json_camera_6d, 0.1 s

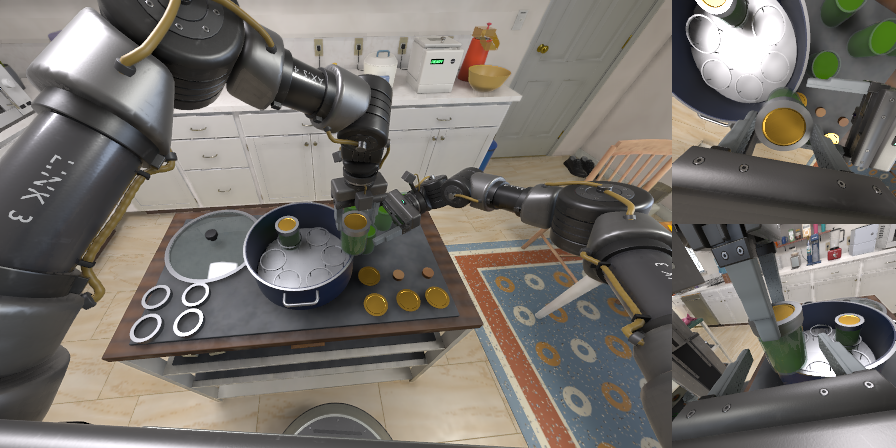R 82 6 630, -89 44 -10, -40 -67 62, 91. L 47 -7 590, -1 68 74, 96 -19 18, 72. Camera 685, 0 -68 -73
{"right": {"position": [0.082, 0.006, 0.630], "rotation": [-0.208, -0.596, -0.776, -0.397, -0.673, 0.624], "gripper": 0.091}, "left": {"position": [0.047, -0.007, 0.590], "rotation": [-0.264, -0.711, 0.652, 0.964, -0.190, 0.184], "gripper": 0.072}}

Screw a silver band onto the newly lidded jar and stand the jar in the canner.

{"right": {"position": [0.109, 0.017, 0.647], "rotation": [-0.312, -0.572, -0.759, -0.300, -0.699, 0.650], "gripper": 0.091}, "left": {"position": [0.034, -0.019, 0.599], "rotation": [-0.377, -0.682, 0.626, 0.926, -0.272, 0.261], "gripper": 0.062}}
